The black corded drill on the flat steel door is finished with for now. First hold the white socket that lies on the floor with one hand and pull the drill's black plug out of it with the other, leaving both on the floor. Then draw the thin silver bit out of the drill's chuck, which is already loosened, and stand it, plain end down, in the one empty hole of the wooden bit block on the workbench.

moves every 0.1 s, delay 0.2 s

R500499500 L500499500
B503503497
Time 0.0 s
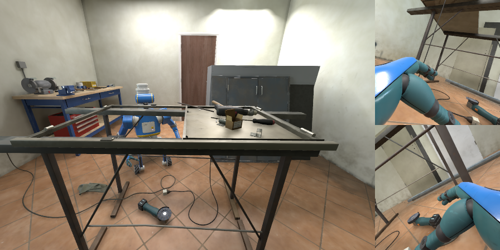C520 R356727574589525462464488407096t515488623i521606624m504606625e276694678 L473733649462526411423543546096t515512623i521394624m504394625e444682757

B512509491
B524517483
B535525475
B543530469
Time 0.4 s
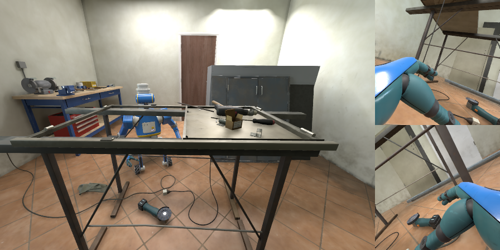C520 R357726573588525460462488408096t515488623i521606624m504606625e278694678 L476733645460527412424544548096t515512623i521394624m504394625e447682755

B547532466
B548533465
B546532467
B540527471
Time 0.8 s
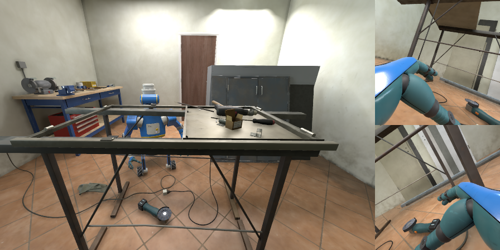C520 R366726562584525452454488412096t515488623i521606624m504606625e295694674 L491733623452526416428543555096t515512623i521394624m504394625e470682736

B531521477
B519513486
B508506494
hold
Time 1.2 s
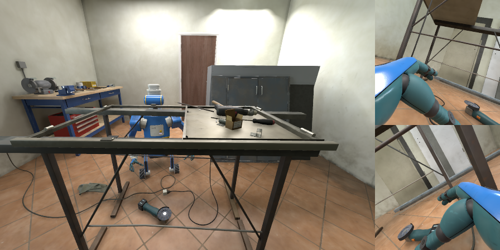C520 R372726552580525446447488416096t515488623i521606624m504606625e312694669 L502733603445526420433543560096t515512623i521394624m504394625e492682716

hold
hold
hold
R504503495500497501500t500506501i500494501m500493500 L497503492502502500500t500494501i500506501m500507500
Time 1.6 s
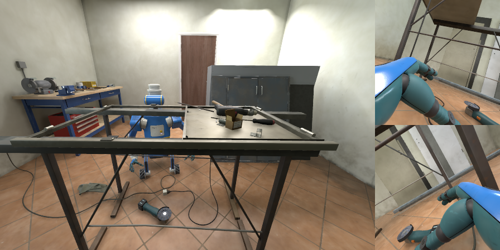C520 R372727551580525445447488416096t515488623i521606624m504606625e314694668 L502733602445527421433543561096t515512623i521394624m504394625e494682713

R510509490501494503500t500512501i500488501m500488500 L493507483504505500500t500489501i500512501m500512500
R517515483502490505500t500513501i500486501m500488500 L489512472507508499500t500487501i500514501m500512500
R522520479502486507500t500512500i500489500m500488500 L485517464509510499500t500488500i500511500m500512500
R526524477502485508500t500512500i500489500m500488500 L481521459510511499500t500488500i500511500m500512500
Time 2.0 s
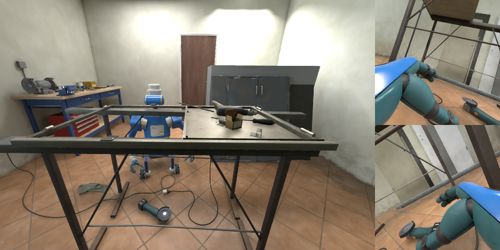C520 R376729549582528450452487413085t515497624i521596626m504597625e313695665 L500736597441530425436541565085t515504624i521404626m504403625e497683711

R528525477502485509500t500507500i500496500m500493500 L478524459511511499500t500488500i500511500m500512500
R531525477503485510500t500509500i500495500 L477525459511510499500t500495500i500501500m500501500
R533525478504485511500t500504500i500496500m500496500 L476525460511510499500t500486499i500507499m500504499
R535525479504485511500t500508500i500494500 L476525462510509499500t500499500i500503500m500502500
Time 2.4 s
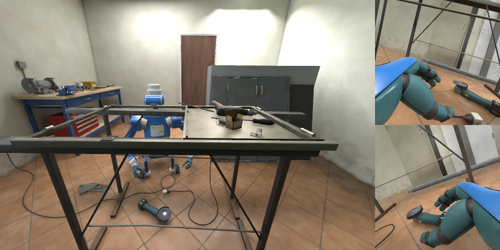C520 R388740540587539470474485405061t515509624i521585626m504585625e308699644 L491746580431540440448530580056t515489624i521418626m504417625e507687696

R537525480504486511500t501519498i500487499m500491499 L476525462509509498500t501488499i500511499m500507499
R539525482504486512500t500503500i500497500m500498500 L475524462509508498500t500503500i500499500m500502500
R542525485504487513500t500493500i500504500 L476524461509507498500i500498500
R542524488504488514500 L475524461509507498500
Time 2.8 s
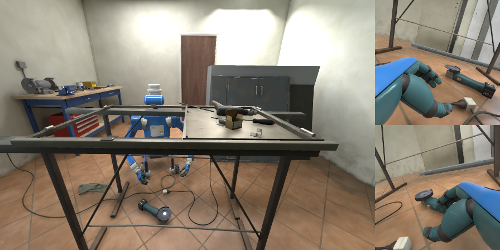C520 R403752532584554491497488401039t516523624i521574625m504579625e313702623 L480758564424548456460519590042t516480624i521425625m504421625e513692675

R542523493503490514500t500494500 L475524462508507498500
R539521496502492513500i500501500m500501500 L476522464508506498500
R534518499502494512500 L479520468507505498500
R529514500501495511500 L481516472506504498500
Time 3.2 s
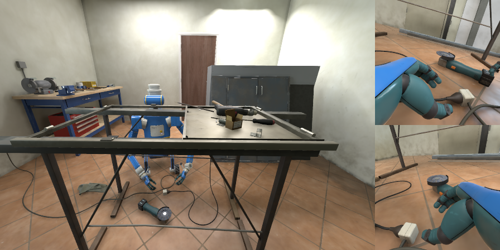C520 R421764528572569508516495401053t515513624i521581626m504580625e329706609 L470769548421554470470509595049t515485624i521421625m504421625e512694650

R523511501500497510500 L484513478505503498500
R516508501500498507500 L489509484504502498500
R512505501500499505500 L493506489502502499500
R506502501 L497502494501501499500
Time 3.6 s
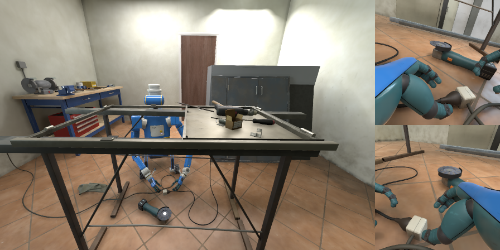C520 R432770529560579513522499403053t515513624i521581626m504581625e344708605 L462776538421558479475501597049t515485624i521421625m504421625e506695631

hold
R500498500
hold
L500499501
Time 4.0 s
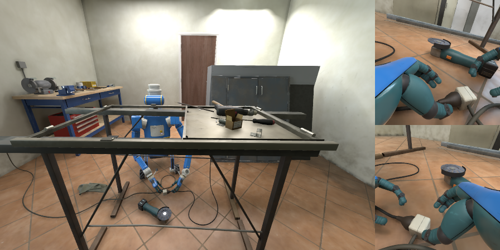C520 R434772529557581514523500403053t515513624i521581626m504581625e348708605 L461778535421559481477500597049t515485624i521421625m504421625e503694626

hold
hold
R499498500
hold
hold
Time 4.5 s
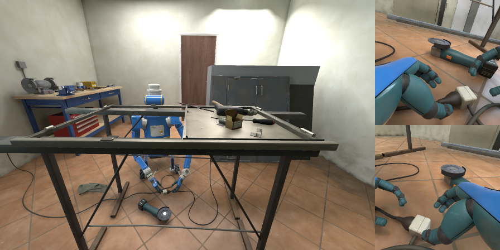C520 R434772529557581513523500403053t515513624i521581626m504581625e348708605 L461778536421559481477500597049t515485624i521421625m504421625e503694627

R500498500
hold
Re495498494
Re488494486
Re485491480
Re485489479
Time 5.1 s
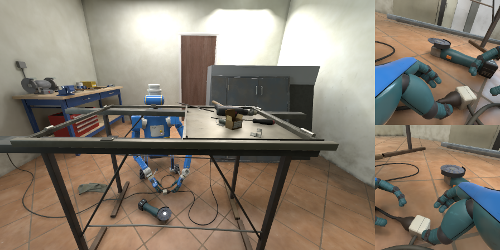C520 R434771529557581513523500403053t515513624i521581626m504581625e347708604 L461778536421559481477500597049t515485624i521421625m504421625e503695627

Re487489479
Re489488479
R502501500e495491483 L497500499
R507508502e507498492 L490505497500501500500
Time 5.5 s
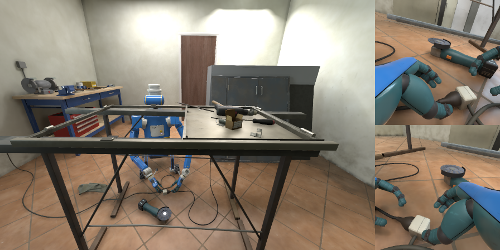C520 R434771529557581513523500403053t515513624i521581626m504581625e341704596 L461778536421559481477500597049t515485624i521421625m504421625e503694627

R512516504500501500500e518503501 L483510495
R515519504e525504503 L479512494500501500500
R514518503 L480512495
R511514502 L484510496
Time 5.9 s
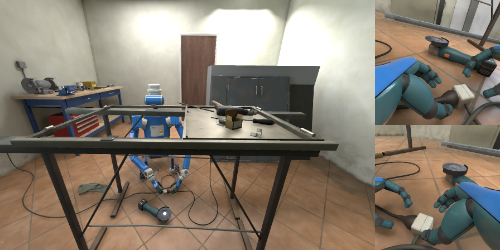C520 R436775529557581513522500403053t515513624i521581626m504581625e343703592 L457781535421559482478500597049t515485624i521421625m504421625e499696624

R508509502 L489506497
R504504501
L499499500
hold
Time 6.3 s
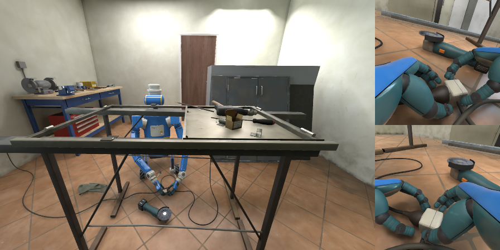C520 R441782530557581513522500402053t515513624i521581626m504581625e351703593 L450785533421559482478500598049t515485624i521421625m504421625e489698620

hold
hold
Rt499500500
L499498500
L499497500
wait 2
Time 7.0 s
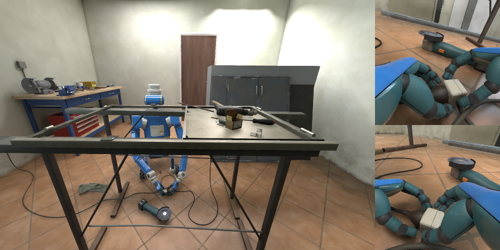C520 R442782530557581513522500402054t516513624i521581626m504581625e352703593 L450785533421559482478500598049t515485624i521421625m504421625e489698620

hold
Rt499505500i500495500m500495500 Lt500495500i500505500m500504500
Rt500505500
Ri500495500m500495500 Lt500495500i500505500m500504500
Rt500505500i500495500m500495500 Lt500496500i500505500m500504500
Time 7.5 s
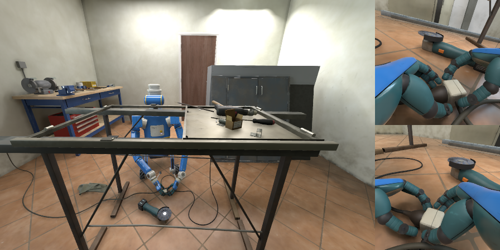C520 R442782530557581513522500402050t515513624i521578626m504578625e352703593 L450785533421559482478500598045t515483624i521424625m504423625e489698620

Ri500494500m500495500 Lt500496500i501500500m500504500
Rt500501500i500494500m500495500 Li500499500m500504500
Rt500502500i500498500m500499500 Lt500496500m500504501
Rt500512499i500493499m500496499 Lt500501500m500504501
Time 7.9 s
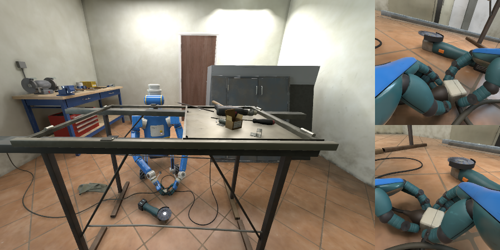C520 R442782530557581513522500402044t516514625i521572626m504573625e352703593 L450785533421559482478500598037t515479624i522426626m504428625e489698620

Rt501524495i500486496m500493497 Lm500505500
Rt502535490i499479493m500489496 Lm500506500
Rt502533490i499479493m500488496 Lt500499500m500501500
Rm500489497 Lt501489498i500507499m500503498
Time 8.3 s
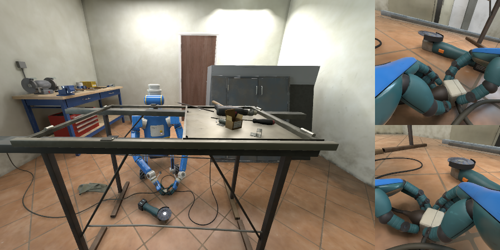C520 R442782530557581513522500402037t516518624i521570625m504571625e352703593 L450785533421559482478500598035t515479624i521425625m504432626e489698620

Lt502479495i500513497m500506497
Rt502533490i499478493m501488497 Lt501481495m500507497
R500499501500500499500m501487496 L502499500500500501500t501480495i499513497m500508497
R500500501500500498500 L506501501499500504500
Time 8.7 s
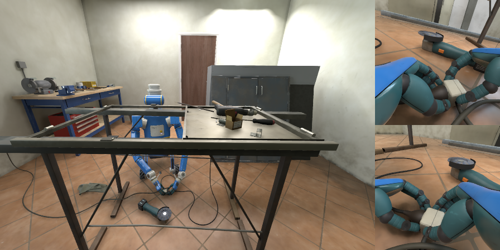C520 R442782530557581513522500402036t516519624i521569625m504570625e352703593 L450785533421559482478500598030t515476624i521428625m504433625e489698620

R499501500501500497500 L509502501498500506500t501480495i499513497m500509497
R499501500501500496500 L511503502499500506500t501476493i500514497m501510497
R498501500501501496500 L510501503499499505500t500473491m501511496e464497478
R497502500501500496500 L509499504t499470489i500513496m500512495e472497484
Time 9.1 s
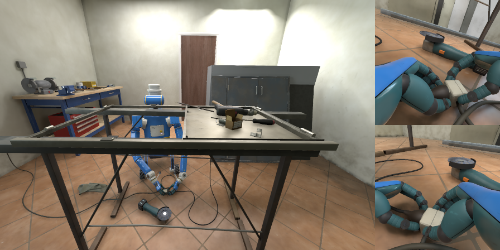C520 R442782530560579514522500402036t517519624i521570625m504570625e352703592 L451785533417553482479500598027t517475624i520432624m504434625e485698617

Lm500512495e487498492
R495501499500500499500 Lt499470489i499516495m500515494
R495501499
hold
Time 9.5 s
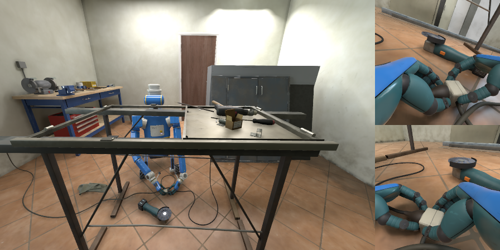C520 R443783531564575515522500403036t517519624i521569625m504569625e352702590 L452785534415550481478500598026t517474624i521432625m504434626e473697610

hold
R496501499500501502500 L507502499501500497500e528504514
R496501499500501503500 L506500500502500494500e551505528
R496502500500500503500 L506496503502499493500t498469489m501514495e550502529
R496502500499500503500 L505495503502499493500e533499520
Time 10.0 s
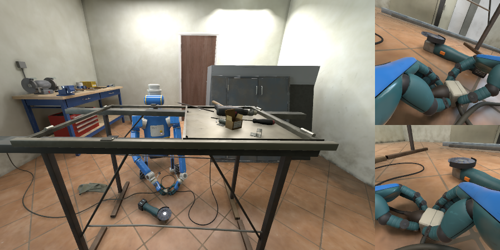C520 R443783530564576514522500402036t517519624i521569625m504569625e352702590 L452785533416551481479500598026t517475624i521433625m503434625e476698612

R495502499499500504500 L505496502502500492500e524497513
R496503499499501506500 L505495501502500489500e525494511
R496504500499501507500 L504494501503500485500e526491509
R496505500499501508500 L504492501503500484500t498471489m501516493e525489505
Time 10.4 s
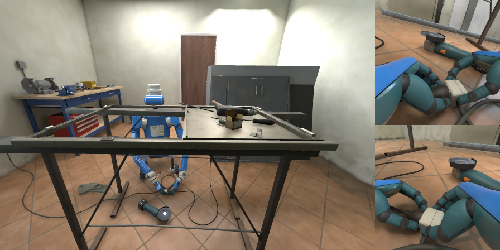C520 R443782531561578514522500403036t518518624i521569625m504569625e352703591 L452785533421559483478499598026t516474624i520432625m503433627e491698621

R496505499499500507500 L504493501503500487500
R495505500500500503500 L505497501500500498500
R494505499500501498500 L507500501498500508500
R494504499501501495500 L508502502497500513500
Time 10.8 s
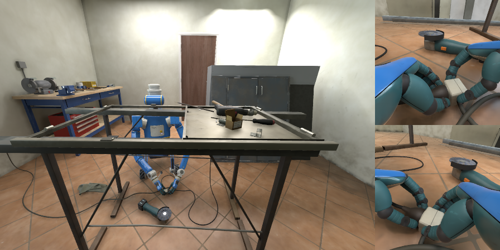C520 R443783531554583512522500403036t519518625i521569625m505569625e354704594 L452784534434574486478500598026t516474624i520432625m503433627e500695622

R493503499502501495500 L508503502497500514500
R493503499502501496500 L508504502497499513500
R493502499501500496500t500535489i499477493m500488496 L508504501497499511500
R493501498501500497500 L507503501498500509500
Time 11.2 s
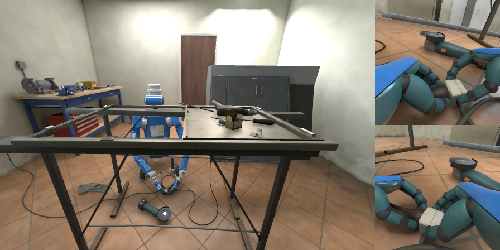C520 R443783531560579513522500402036t519518625i521569625m505569625e353703592 L453784534423561483479500598026t516474624i520432625m503433627e494697621

R493501498501501498500 L506501502t497471489i500516495
L506500502
hold
hold
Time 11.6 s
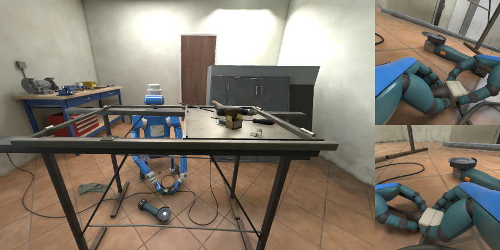C520 R443783531565575514522499402036t518518625i521569626m504569625e352702590 L453785534415550482479500598026t516474624i521432625m503433626e481698614

R495501499500500503500 L506499501501499495500
R495501499500500505500 L505497501502499491500
R495502499500500506500 L505495502502500489500
R495503499499500506500 L505494502502500487500
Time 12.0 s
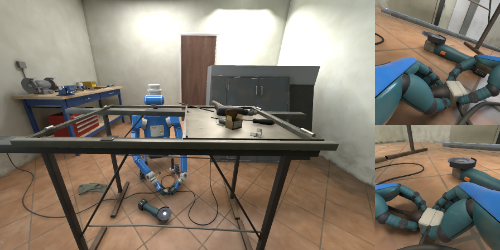C520 R443783531564576514522499402036t518518625i521569626m504569625e352702591 L453785533416552482479500598026t516474624i521433625m503433626e484698616

R495504500499501507500 L505494501503500485500
R496504500499501508500 L505493501504500484500t496471489m502517492
R495505499499501508500 L505493501503500485500
R494505499500500503500 L506496502500500496500
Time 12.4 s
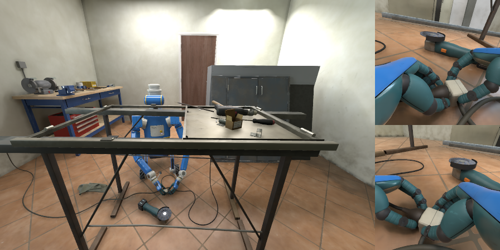C520 R443783531558580513522499402036t519518625i521569626m504569625e353704593 L453784534427566484478500598026t516474624i521432625m503433627e496697622

R493505499501500498500 L507500502498500507500
R493505499502501496500 L508503502497500513500
R493504499502501495500 L509503502496500514500
R493503499502501496500 L508504502496500513500
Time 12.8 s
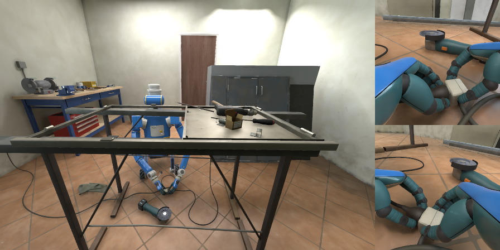C520 R443783531557582512523499403036t520518625i521568626m505568625e354704594 L453784534431570485478499598026t515474624i521432625m505432627e499695623

R492502498501500496500 L508504501497500511500
R492501498501500497500 L508503501498499509500
L507502502498499505500
R493501498501501500500
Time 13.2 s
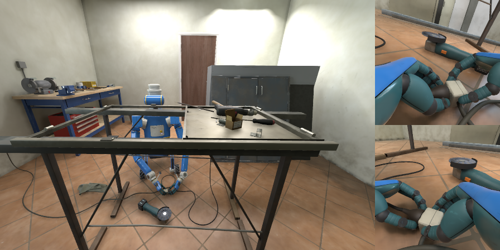C520 R443783531563576514522499403036t519518625i521569626m505568625e353703591 L454785534418554482479500598026t515474624i522433625m505433626e488698618

hold
hold
R494501499500500503500 L507499501501500495500
R494501499500500505500 L506497501502500491500
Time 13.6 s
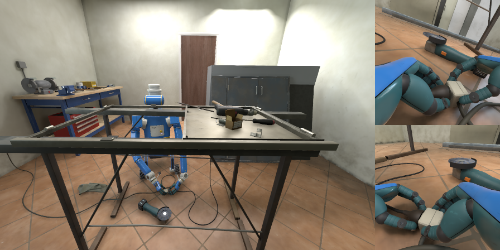C520 R443783531565575514522499402036t519518625i521569626m504568625e353702591 L454785534415549481478500598026t516474624i522433625m505433626e479698614

R495502499500500506500 L506495502502499488500
R495503499500500506500 L506494502502499486500
R495503499499501507500 L506493502503500484500
R495504500499501508500 L505492501503500484500
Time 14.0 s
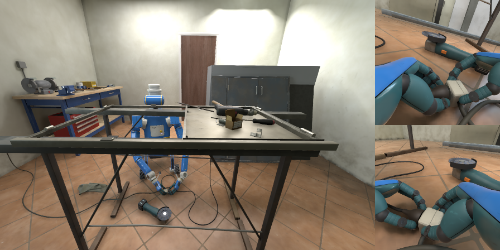C520 R443783531561578513522499402036t519518625i521568626m504568625e353703592 L454785534420558483478499598026t516474624i522433625m505433626e491698620

R494505499499500508500 L505493501503500486500
R494505499500500503500 L506496502500500496500
R493504499501501498500 L507500501498500507500
R493504499502501496500 L509503502497500513500
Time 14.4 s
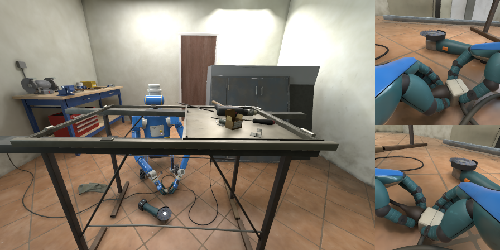C520 R443783531554583512522499403036t520518625i521568626m505568625e355704595 L454783534434574486478499598026t515474624i522433625m505433627e501694623

R492503498502501495500 L509504502496500514500t497471489i499514496m500518492
R492502498502500495500 L508504502496500513500
R493502499502500496500 L506504501497500511500
R493502499501501497500 L506503501498500509500
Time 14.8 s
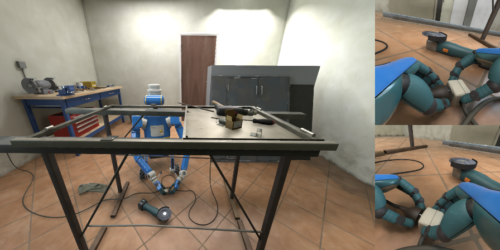C520 R443783531560579513522499402036t519518625i521568626m505568625e353704593 L455784534423562483478499598026t515474624i522433625m505433627e495697622

L503501502498500506500
Lt500477493i499508498m500516493
L499499500500500500500t502479494i500506498m500515493
L500498500t503479494
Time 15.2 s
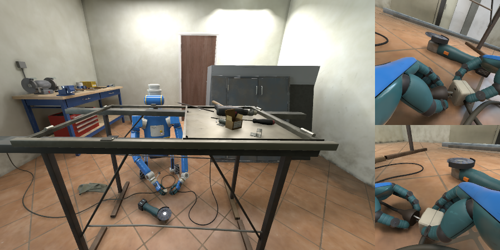C520 R442783530564575514522499402036t518518625i521568626m504568625e352703591 L456785534416550481478500598026t511474624i521434625m505433627e481698614

L500498500t503478494
hold
hold
R498502500500500502500 L500498499501500496500t503477493i499505499
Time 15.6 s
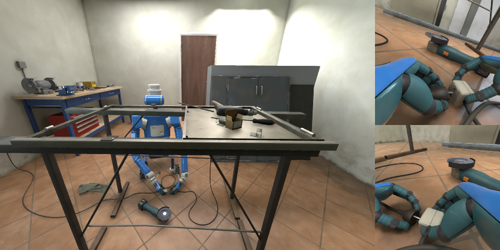C520 R442783530564575514522499402036t518518625i521568626m504568625e352702591 L456785534416550481478500598027t511475624i522434624m504433626e482698615

R499502500500500504500 L499496500502500492500
R498502500500500505500 L500494501502500489500t504475493i499506499
R498503500499500506500 L499493501502500487500t504473492i499509498m500515494
R498503500499500507500 L499492500503500486500t504470490i499511497m501516493
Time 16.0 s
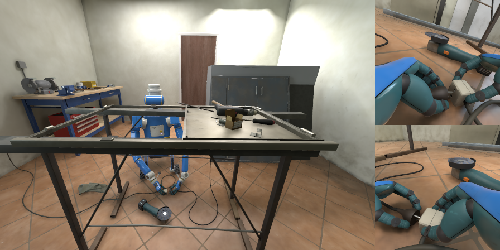C520 R442783530563577514522499402036t518518625i521568626m504568625e352703592 L456785534419555482478500598027t512475624i521434624m504433626e489698619

R499504501499500508500e510506513 L498493500504500485500t503469489i499513496m501517493
R499504501499501507500e510505512 L498494500503500487500
R498504501500501502500e504502504 L500498500500501497500
R497504501501500497500 L503502500498501508500
